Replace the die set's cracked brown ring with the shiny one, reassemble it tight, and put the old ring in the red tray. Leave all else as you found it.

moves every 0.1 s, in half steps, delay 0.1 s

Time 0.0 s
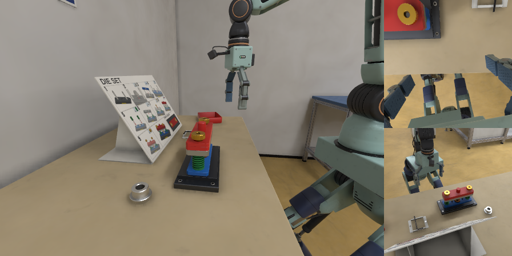C518 R537527400500600500494500600138e618433378

hold
B505499500
B515496500
B525493500
B526493500
B516496500
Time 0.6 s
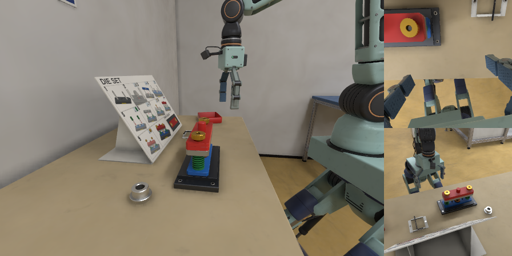C518 R530527401500600500494500600138e613433379

hold
hold
hold
hold
hold
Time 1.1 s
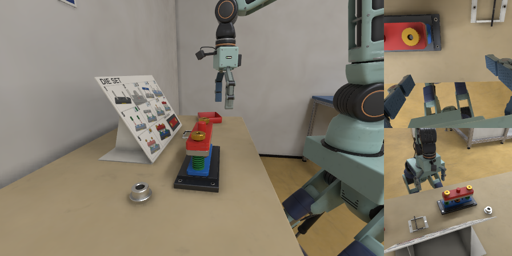C518 R528527402500600500494500600138e609433380

R500492500500512500500
R500480500500526500500
R500464500500548500500
R498450500500570500460
R493442494500588500460
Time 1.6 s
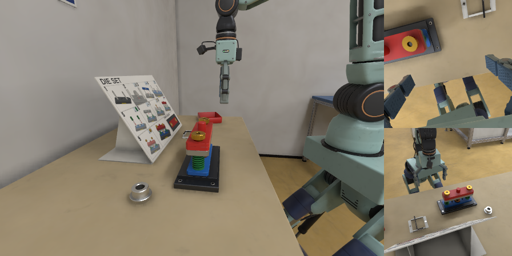C518 R528522402500600500522500598138e610432379

R487442487500600500460
R474452478500606500460
R464462470500606500460
R455474462500604500460
R450484456500604500463
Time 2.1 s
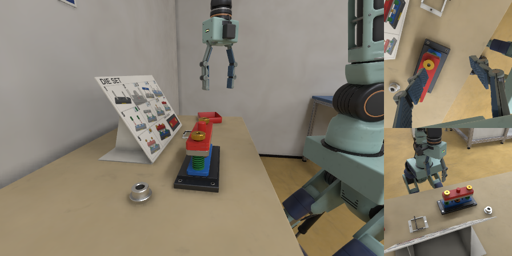C518 R523509397500600500588500548089e608433379

R454500459498604502500
R461514465500606502500
R473530476500606502500
R481544484500604502500
R491554494500596502500
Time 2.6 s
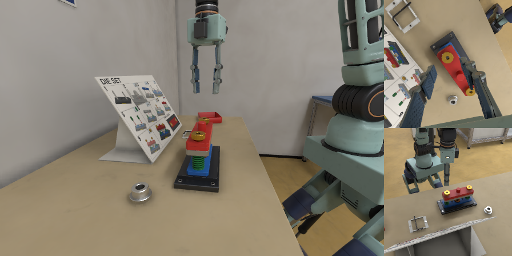C518 R511512387500600500583500444052e598435377

R497552497500580502500
R500542500500560502500
R500526500500536500500
R500512500500516500500
hold
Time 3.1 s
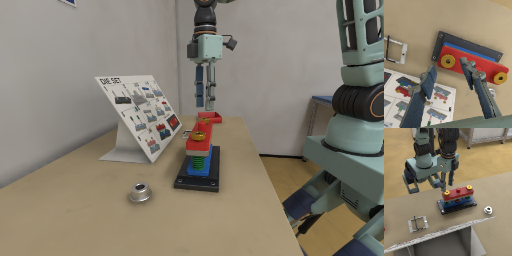C518 R510522387500600500539500408052e595436375

hold
hold
R500510500500500500500
R500524500
R500542500
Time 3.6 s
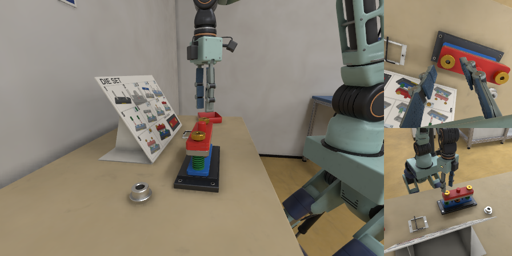C518 R510524387500600500538500408052e595436375

R500552500
R500540500
R500524500
R502512500
hold
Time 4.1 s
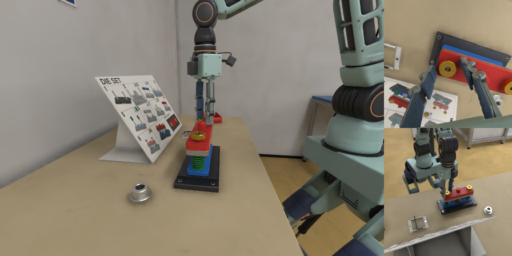C518 R510534387500600500538500408052e593437375

hold
R500498500500500500460
R500500500500500500460
R500500500500500500460
R500500500500500500460
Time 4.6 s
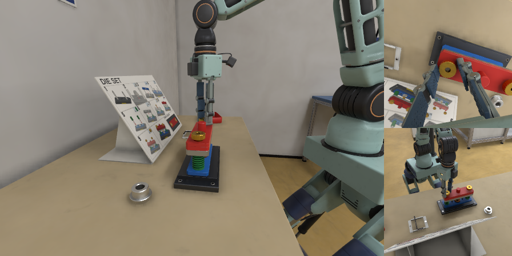C518 R510534387500600500538500408040e593437375

hold
hold
hold
hold
R500500498500450500500
R500500498500400500500
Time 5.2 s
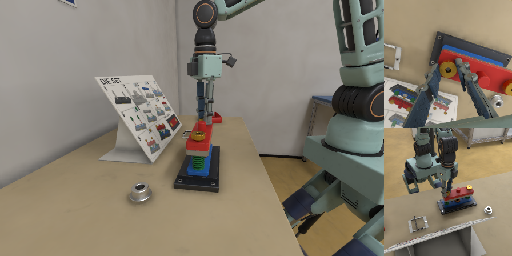C518 R510534387500600500543500410033e593437375

R500498498500382500500
R500498498500382500500
R500498498500382500500
R500498498500380500500
R501498496500380498500
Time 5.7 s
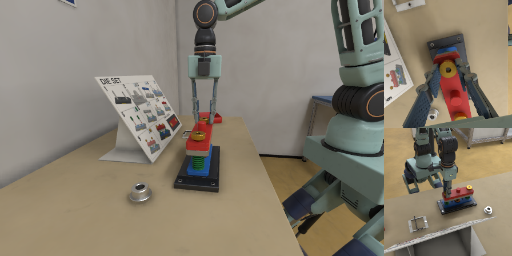C518 R510534387500600500600500496033e593437377

R503498497500380498500
R503498497500380500500
R503498497500380498500
R502498498500380498500
R502498498500380498500
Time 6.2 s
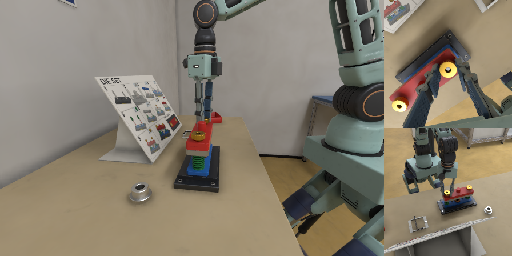C518 R510534387499600500556500583033e593437380

R504498499500380498500
R504498499500380498500
R504498499502380498500
R504498499502380500500
R504498501502380500500
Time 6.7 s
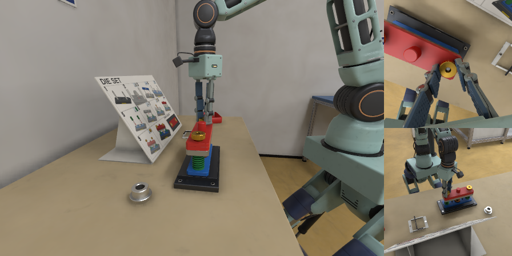C518 R510534387500600500441500581033e593437383

R504498501502378500500
R502498500502380500500e500502518
R502498500502380500500
R502498500502382500500
R502498500500382500500
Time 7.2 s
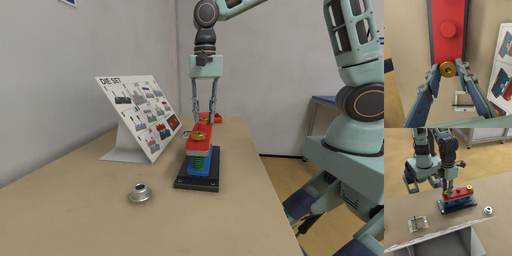C518 R510534386500600500400500491033e594437387

R502498500500382500500
R500498500500390500500
R500498500500432500500
hold
R500498500500496500500
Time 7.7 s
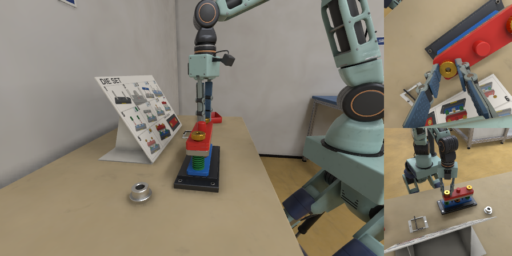C518 R510534387500600500451500413033e594438389

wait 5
R500496500
hold
hold
R500496500500500500511
hold
hold
hold
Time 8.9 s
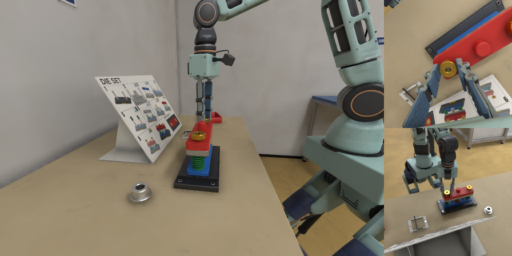C518 R510533387500600500452500413039e594438389

hold
hold
R500502500500528500500
R500502500500574500500
R500500500500606500500
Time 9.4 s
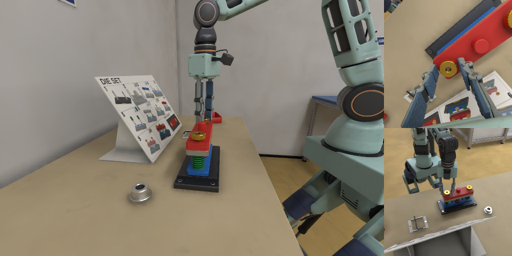C518 R510533387500600500445500417044e594438389

R500500500500616500500
R500500500500620500500
R500500500500620500500
R500498500500618500500
R500498500500618500500
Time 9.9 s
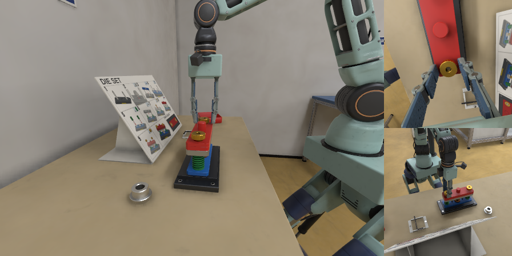C518 R510534387500600500402500520044e594437385

R500500500500618500500
R500500500500618500500
R500500500500620500500
R500500500500618500500
R500500500500618500500
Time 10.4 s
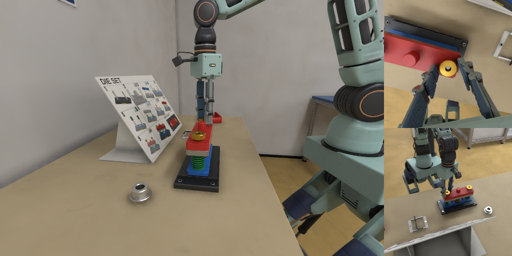C518 R510533387500600500475500597044e594437382

R500500500500620500500
R500500500500618502500
R500502500500618502500
R502500500498618500500
R500500500498618500500
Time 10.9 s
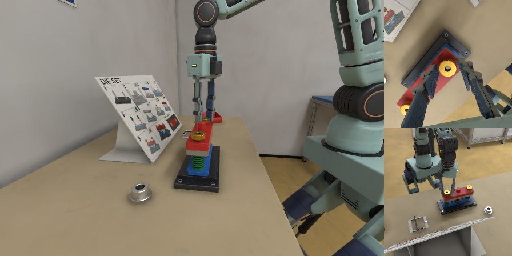C518 R510533387500600500577500564044e594437379

R500500500500618500500
R500500500500618500500
R500500500500618500500
R500500500500618500500e500500498
R500500498500618500500
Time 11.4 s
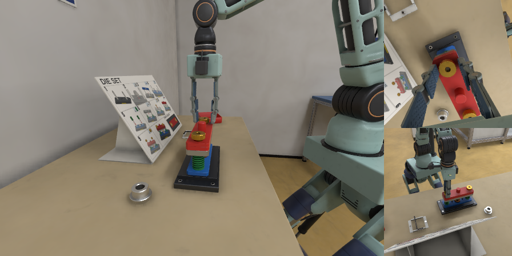C518 R510533387500600500591500459044e593437377

R500500502500620500500
R500500500500592500460
R500500500500544500460
R500500500500510500460
R500500498500500500466
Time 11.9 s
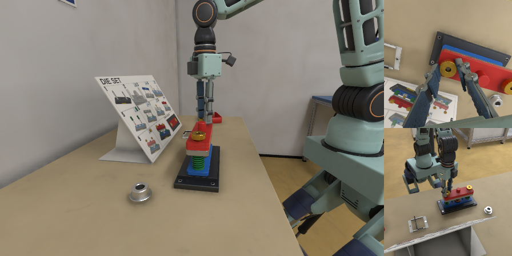C518 R510533387500600500538500408034e593437375

hold
hold
R500500498500472500500
R500500498500426500500
R500500498500392500500
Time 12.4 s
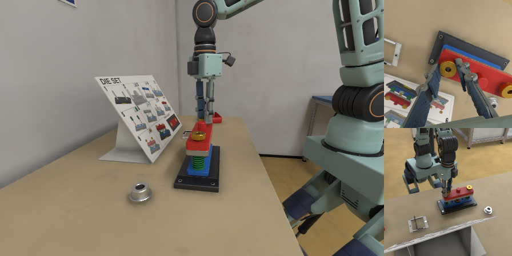C518 R510533387500600500552500415033e593437376

R500500498500382500500
R500500498500380500500
R500500498500380500500
R500500498500380500500
R503500497500382500500
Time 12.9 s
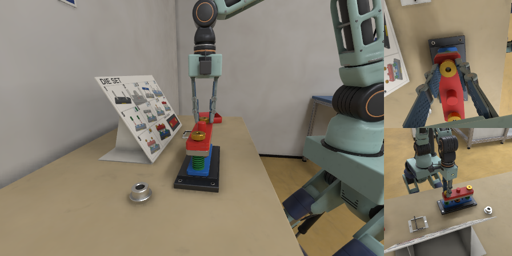C518 R510533387500600500600500508033e593437378

R503500497500380500500
R503500497500380500500
R502500498500380500500
R502500498500378498500
R502500498500380498500
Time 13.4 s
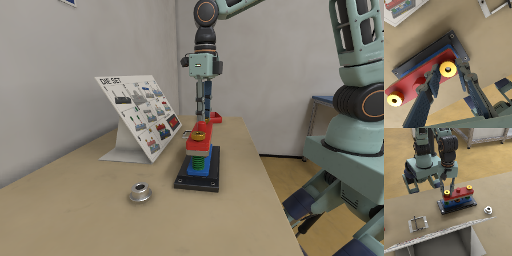C518 R510533387499600500537500593033e594437380

R504500499500380498500
R504500499500380498500
R504500499502380498500
R504500499502380498500
R504500501502378500500
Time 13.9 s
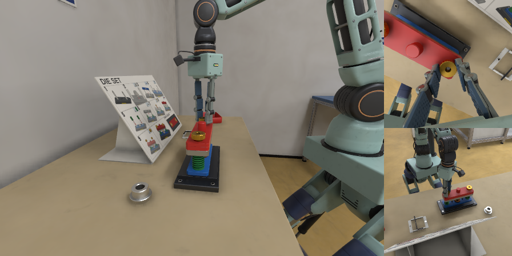C518 R510533387500600500432500573033e594437383

R502500500500380500500
R502500500500382500500
R502500500502382500500
R502500500502382500500
R502500500500382500500e502502519
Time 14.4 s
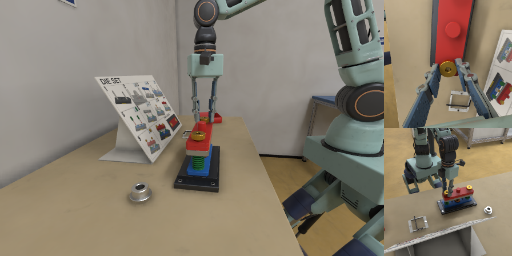C518 R510533386500600500405500470033e594437386

R500500500500380500500
R500500500500408500500
R500500500500456500500
hold
hold
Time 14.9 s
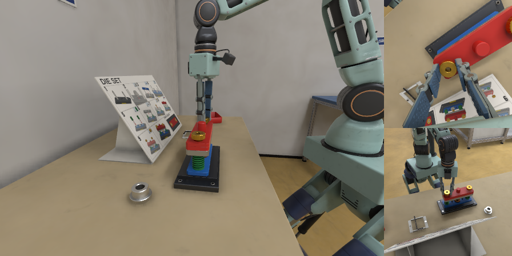C518 R510533387500600500452500412033e594438389

hold
hold
hold
R500502500
hold
hold
R500502500500500500511
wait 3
R500500500500528500500
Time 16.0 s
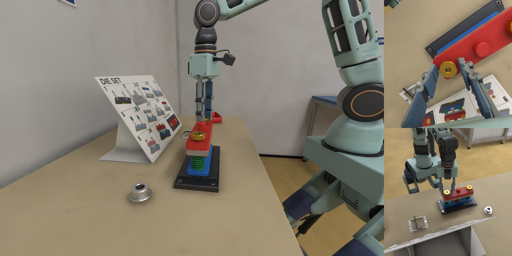C518 R510533387500600500452500412044e594438389

R500500500500574500500
R500500500500606500500
R500498500500616500500
R500498500500620500500
R500500500500618500500
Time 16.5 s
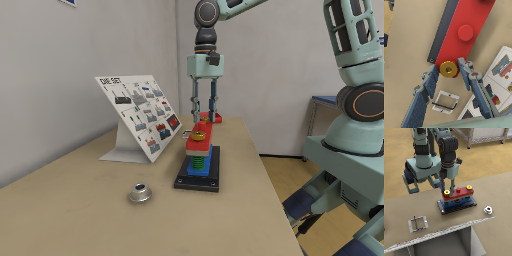C518 R510533387500600500407500464044e594437387

R500500500500618500500
R500500500500620500500
R500500500500620500500
R500500500498620500500
R500500500500618500500
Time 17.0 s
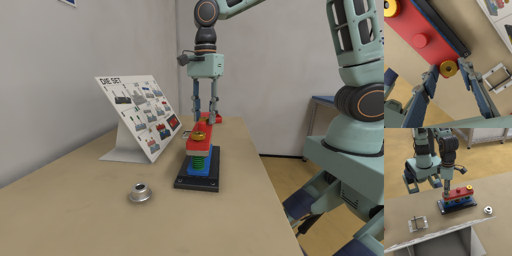C518 R510533387500600500428500569044e594437383

R500500500500616500500
R500500500500618500500
R500500502500620500500
R500500500500618500500
R500502498500618502500
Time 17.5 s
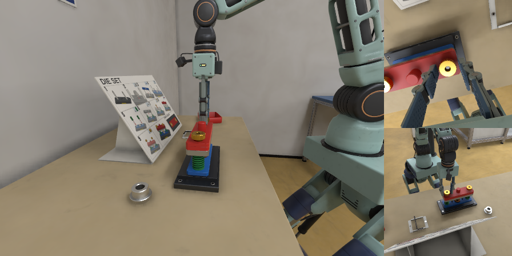C518 R510533387500600500531500595044e593437380

R500502500500618502500
R500500500500618500500
R500500500500620500500
R500500500500620500500
R500500500500618500500
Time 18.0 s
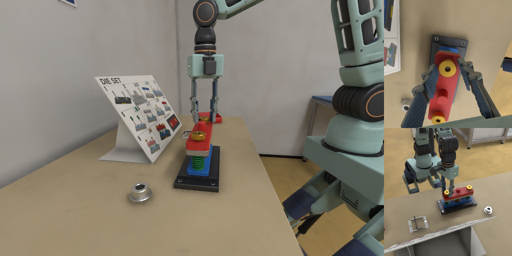C518 R510533387500600500599500514044e593437378

R500500500500618500500
R500500500500618502500e500498498
R500500500500620502500
R500500502500592500460
R500500498500544500460
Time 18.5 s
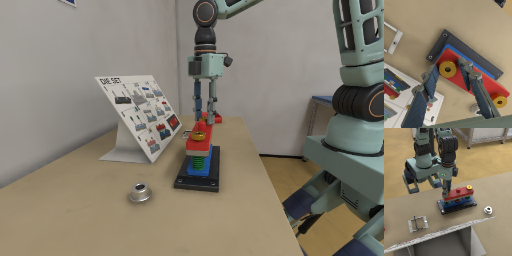C518 R510533387500600500555500417044e593437376

R500500498500510500460
R500500500500500500462
hold
hold
R500500498500472500500
